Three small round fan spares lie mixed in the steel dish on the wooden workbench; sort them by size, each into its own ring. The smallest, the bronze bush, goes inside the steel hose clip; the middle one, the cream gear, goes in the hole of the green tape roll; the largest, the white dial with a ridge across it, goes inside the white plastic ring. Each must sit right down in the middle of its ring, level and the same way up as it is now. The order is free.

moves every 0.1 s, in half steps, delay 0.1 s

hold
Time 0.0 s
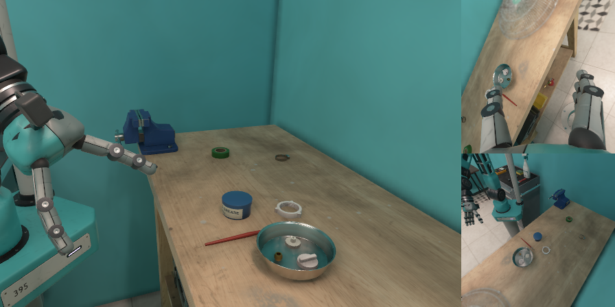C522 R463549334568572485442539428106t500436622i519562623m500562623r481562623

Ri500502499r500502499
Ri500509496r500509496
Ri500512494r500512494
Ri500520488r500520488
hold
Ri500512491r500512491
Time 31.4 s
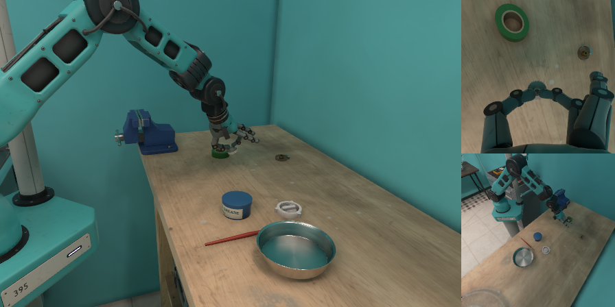C522 R501589491527587540594467509004t500489608i519577615m500507610r481578615

R474512585497510534500
R475514573494510532500
R481514560492508525500
R486512548492504519500
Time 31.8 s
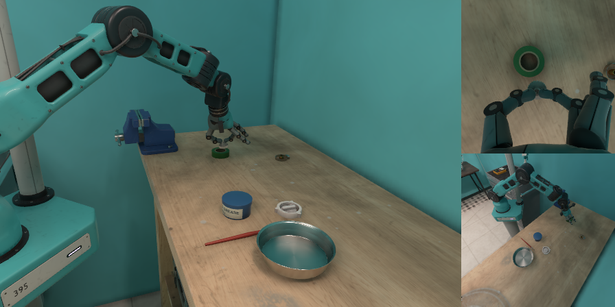C522 R495592507510593535599489502004t500489608i519577615m500507610r481578615

R489510535493502515500
R492510525495502509500
R496506515498502506500
R498504506
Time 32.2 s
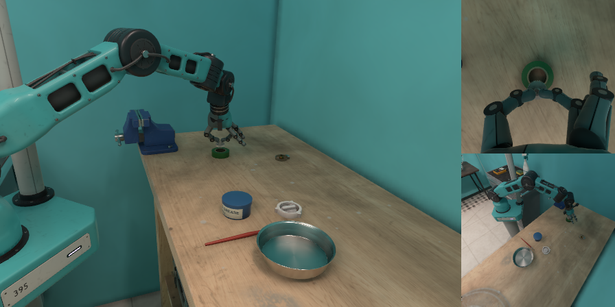C522 R494594513503595531600497501004t500489608i519577615m500507610r481578615

hold
hold
hold
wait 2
R502508510
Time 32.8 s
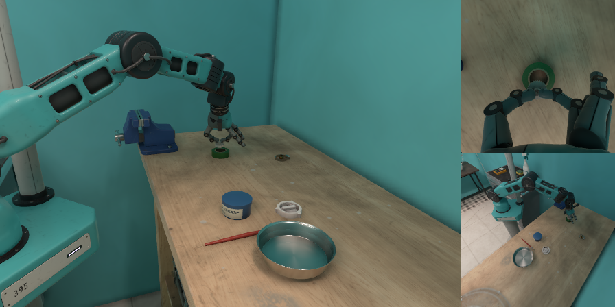C522 R494594513502595532600497500004t500489608i519577615m500507610r481578615

R506520518
R504530517
R504532508
R502528504
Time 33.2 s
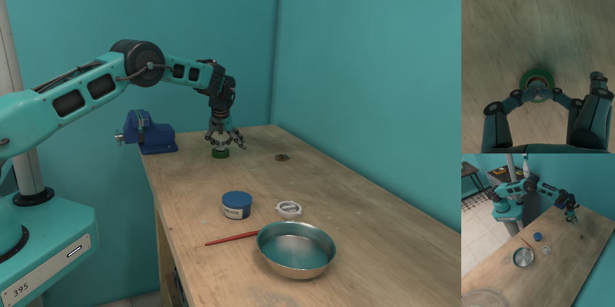C522 R494600516502595531600497500004t500489608i519577615m500507610r481578615

R500520500
R500512500
R500508500
hold
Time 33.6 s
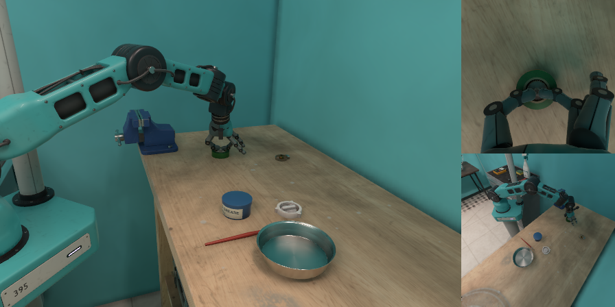C522 R495603516502595532600497500004t500489608i519577615m500507610r481578615

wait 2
Rt500501499m500498499r500501499
Rt500499500m500499500r500501500
Rm500501500
Rt500499500r500501499
